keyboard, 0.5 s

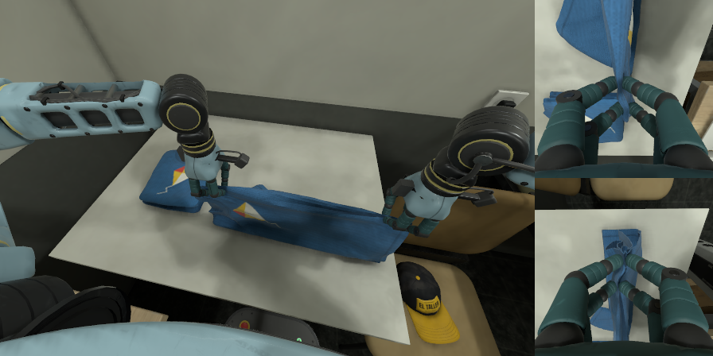R 275 389 192, 0 100 0, -20 0 -98, 1, tips 18 -7 131, 19 9 131, -19 0 129, -19 -16 129. L -125 389 275, 0 100 0, -20 0 -98, 0, tips 18 3 131, 19 -13 130, -19 -5 132, -19 12 131. Base. Head 11 52. Camera 1355, 0 78 62, 100 0 0

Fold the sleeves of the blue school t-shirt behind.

R> d5 f26 w24 k3 j1 x1 L> d5 f26 w23 k3 j1
